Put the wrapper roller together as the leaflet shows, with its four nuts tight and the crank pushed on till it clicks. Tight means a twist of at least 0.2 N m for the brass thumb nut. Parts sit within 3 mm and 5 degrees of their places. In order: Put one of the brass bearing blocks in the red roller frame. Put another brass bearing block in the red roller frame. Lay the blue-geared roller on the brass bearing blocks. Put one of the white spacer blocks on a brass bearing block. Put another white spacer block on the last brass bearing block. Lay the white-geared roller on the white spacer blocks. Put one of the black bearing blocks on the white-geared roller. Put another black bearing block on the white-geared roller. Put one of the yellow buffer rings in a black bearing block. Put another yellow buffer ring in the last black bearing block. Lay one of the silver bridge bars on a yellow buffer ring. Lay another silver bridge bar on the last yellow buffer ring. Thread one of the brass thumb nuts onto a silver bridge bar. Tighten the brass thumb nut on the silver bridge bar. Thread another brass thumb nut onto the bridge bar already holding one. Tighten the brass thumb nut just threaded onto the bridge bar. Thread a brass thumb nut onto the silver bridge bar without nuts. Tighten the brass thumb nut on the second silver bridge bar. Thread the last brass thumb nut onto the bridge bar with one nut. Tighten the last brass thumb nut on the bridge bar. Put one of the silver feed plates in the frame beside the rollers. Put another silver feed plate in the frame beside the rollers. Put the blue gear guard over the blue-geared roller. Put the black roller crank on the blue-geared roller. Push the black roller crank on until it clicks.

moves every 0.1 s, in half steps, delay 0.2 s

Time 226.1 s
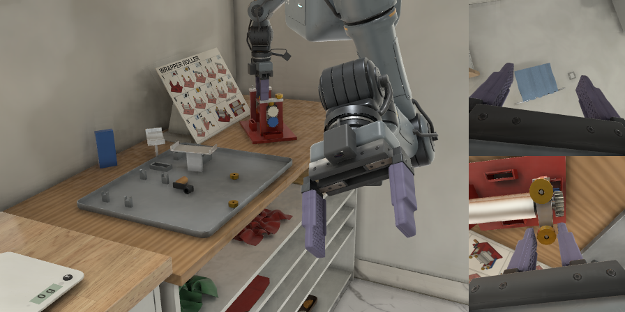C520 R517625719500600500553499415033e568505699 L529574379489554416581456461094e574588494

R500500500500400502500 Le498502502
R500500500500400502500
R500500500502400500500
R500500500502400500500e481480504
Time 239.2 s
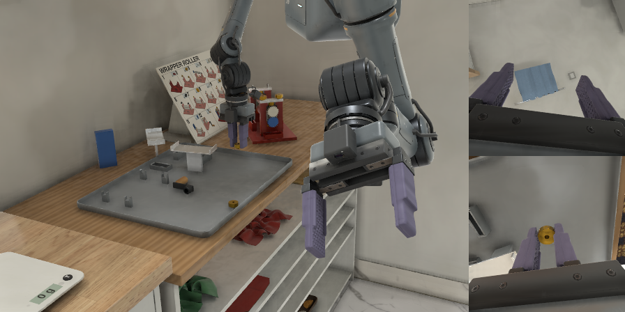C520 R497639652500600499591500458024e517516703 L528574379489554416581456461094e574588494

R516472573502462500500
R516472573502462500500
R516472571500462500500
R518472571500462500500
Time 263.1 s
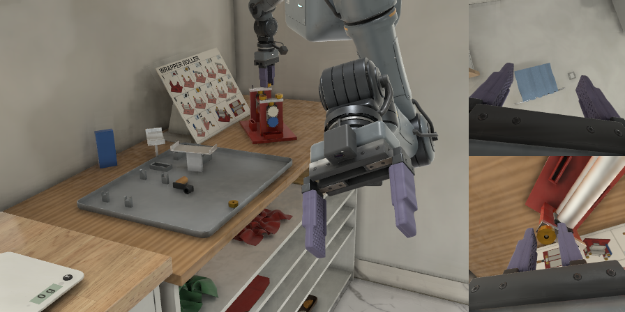C520 R523624764500600500466500406033e549520704 L528574379489554416581456461094e574588494

R500500500500392500500
R500500500500392500500
R500500500500392500500e491482502
R500500500500394500500
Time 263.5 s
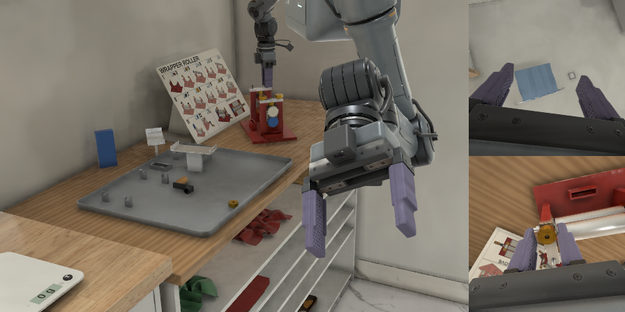C520 R523624763500600500538500408033e547513705 L528574379489554416581456461094e574588494

R500500500500394500500
R500498500500392500500
R500500500500392502500
R500500500500392502500
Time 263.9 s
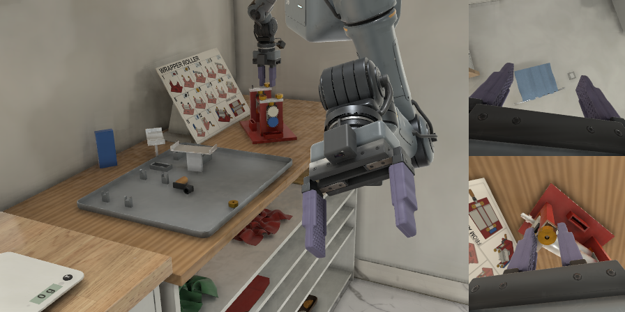C520 R523624763501600500594499466033e544509705 L528574379489554416581456461094e573589494

R500500500500392500500
R500500502500392500500e491492502
R500500500500392502500 Le502498500
R500500500500394502500
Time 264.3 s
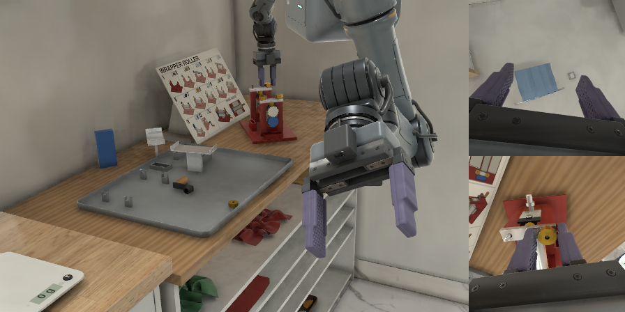C520 R523624763501600500588500547033e541506705 L528574379489554416581456461094e573589494

R500500500500394500500
R500500500500392500500
R500500500500392500500
R500500500500392500500
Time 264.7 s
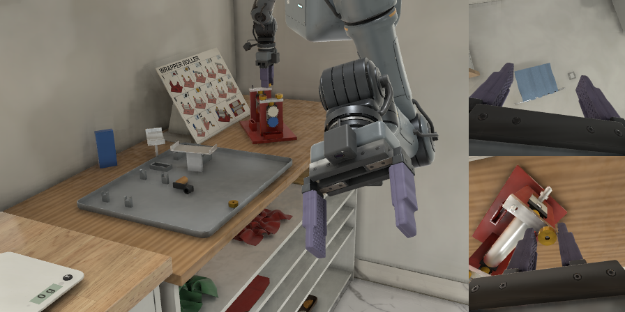C520 R523624764501600500515500599033e538503706 L528574379489554416581456461094e574588494

R500500500500392502500e494492499
R500498500500396502500
R500498500500410500500
R500500500500432500500
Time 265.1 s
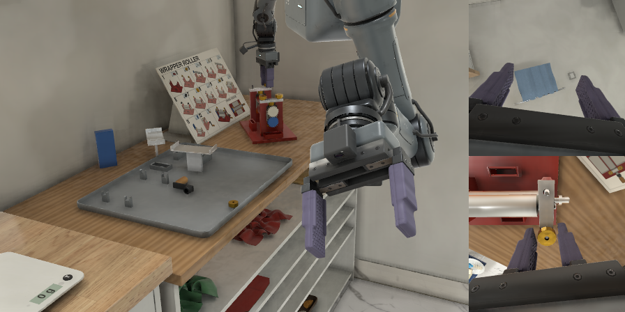C520 R523624763500600500439500580033e535502706 L529574379489554416581456461094e574588494

R500502500500462500500
R502500500
hold
R500500502500502500467
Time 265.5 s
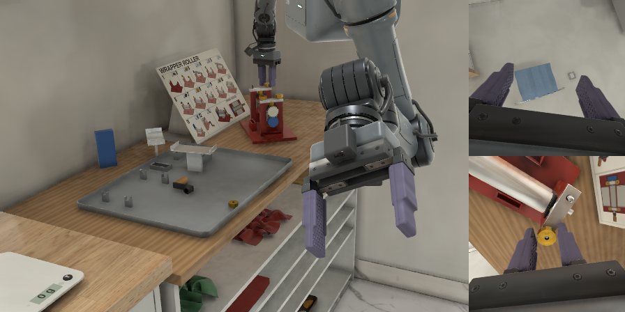C520 R523624763500600500422500562033e534501705 L528574379489554416581456461094e574588494

hold
R500500500500500500500
hold
hold
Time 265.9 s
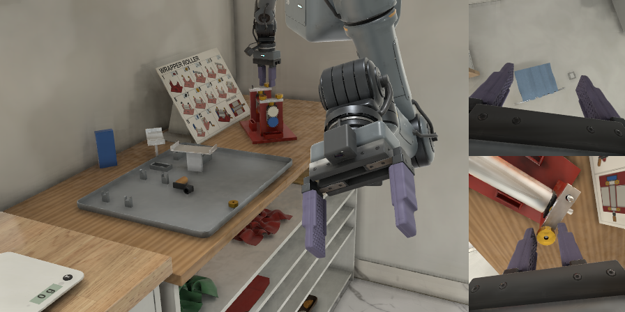C520 R523624763500600500422500563025e534501705 L529574379489554416581456461094e574588494

hold
R500500500500504500500
R500500500500528500500
R500500500500556500500
R500500500500582500500e514506501
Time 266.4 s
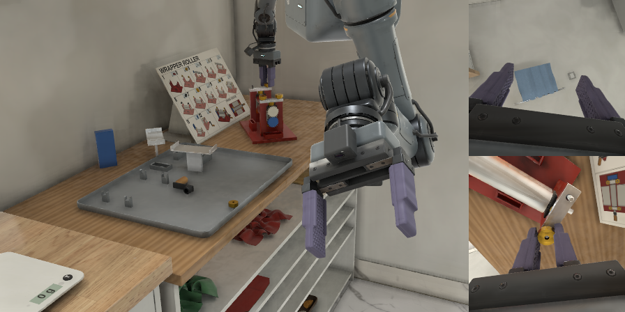C520 R523624763500600500428500570024e534501705 L528574379489554416581456461094e574588494

R500500500500600500500
R500500500500606500500
R500500500500608500500
R500500500500608500500
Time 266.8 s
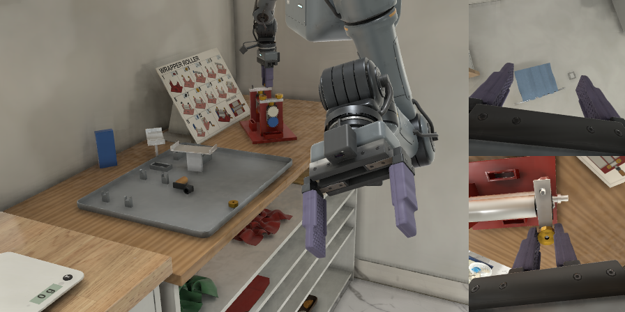C520 R523624763500600500492500600024e537503706 L529574379489554416581456461094e574588494

R500500500500608500500e520514500
R500500500500606498500
R498500500500606498500
R500500500500608500500
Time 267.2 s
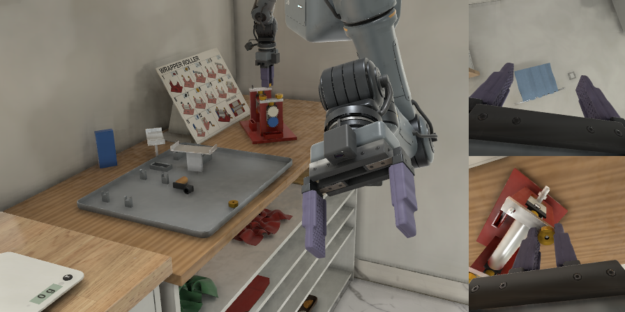C520 R523624763500600500575500566024e541505705 L529574379489554416581456461094e573589494

R500500500500608500500
R500500500500608500500
R498500500500608498500e512520500
R498500500500608498500
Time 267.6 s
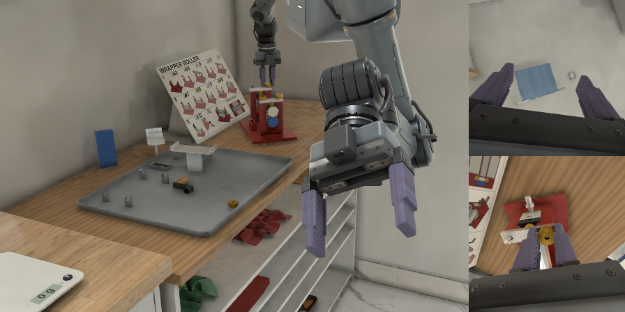C520 R523624763500600500599500489024e543507705 L528574379489554416581456461094e573589494

R498500500500608500500
R498500500500608500500
R498500500500608500500e515528497
R498500500500608500500
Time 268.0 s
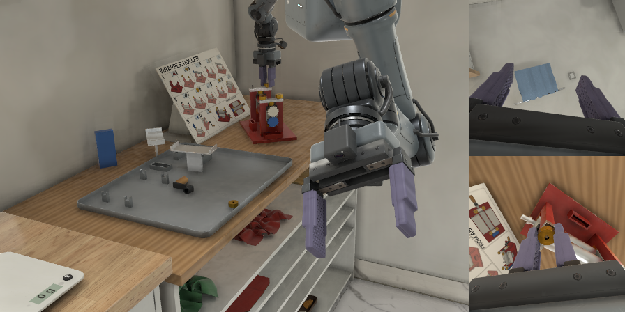C520 R523624763500600500559500419024e546511705 L529574379489554416581456461094e574588494

R498500500500608500500
R498500500500608500500
R498500500500608500500
R498500500500608500500
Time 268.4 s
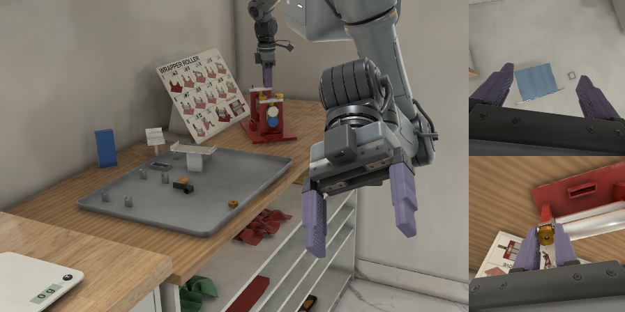C520 R523624763500600500490500401024e549517704 L529574379489554416581456461094e574588494

R498500500500608500500
R498500500500608500500
R498500500500604500500
R498500500500588500500e504528493
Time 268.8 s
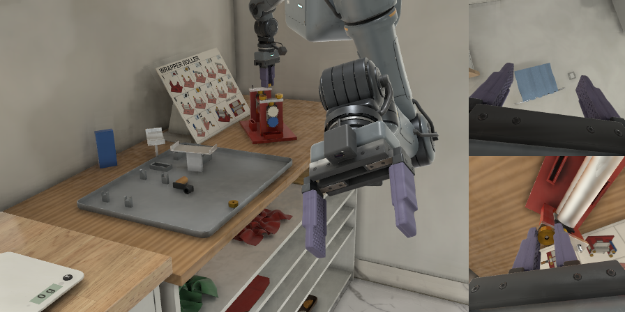C520 R523624763500600500414500449024e550523703 L529574379489554416581456461094e574588494

R498500500500568500500
R498500500500538500500
hold
R498500500500502500500
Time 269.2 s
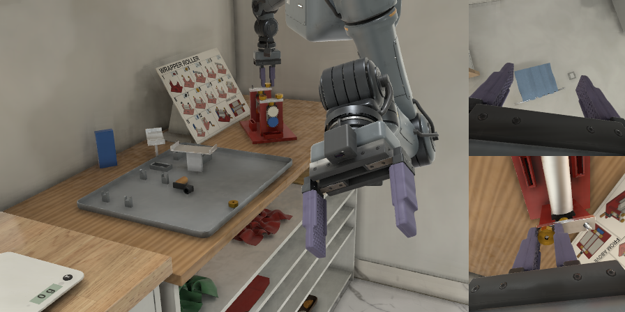C520 R523624763500600500401500488024e550527702 L529574379489554416581456461094e574588494

hold
hold
R498500500500498500514
R498500500500498500509
hold
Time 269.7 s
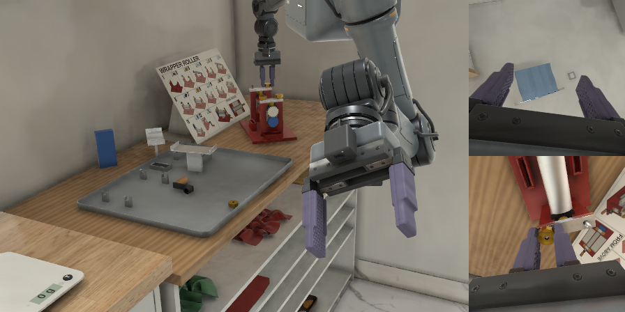C520 R523624763500600500401500489024e550527702 L529574379489554416581456461094e574588494

hold
hold
hold
R502500500500496500500
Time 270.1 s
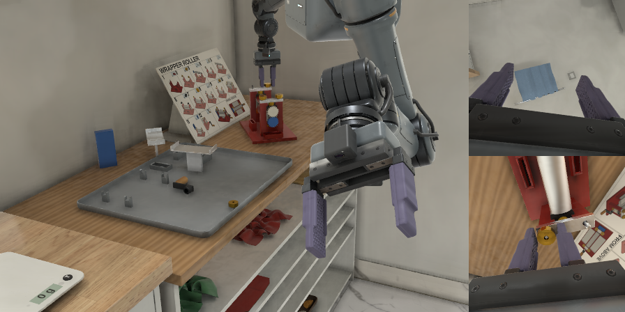C520 R523624763500600500401500489033e550527702 L528574379489554416581456461094e574588494

R502500500500474500500
R500500500500446500500
R500500502500418500500
R502500500500400500500
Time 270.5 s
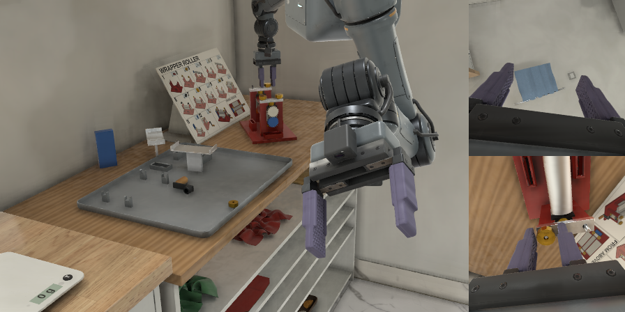C520 R523624763500600500408500460033e550526702 L528574379489554416581456461094e574588494

R500498500500394500500
R500500500500392500500
R500500500500392500500
R500500500500392502500
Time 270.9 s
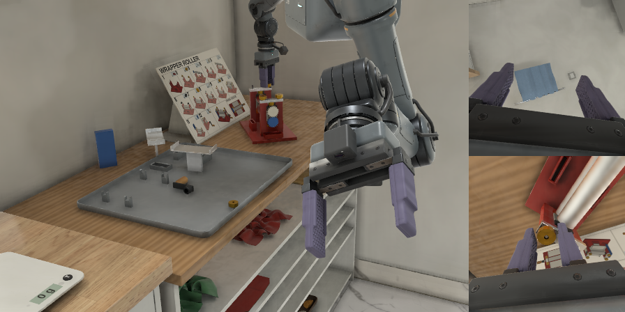C520 R523624764501600500457500410033e549520704 L529574379489554416581456461094e574588494

R500500500500392502500e495480503
R500500500500392500500
R500500500502392500500
R500500500500392500500
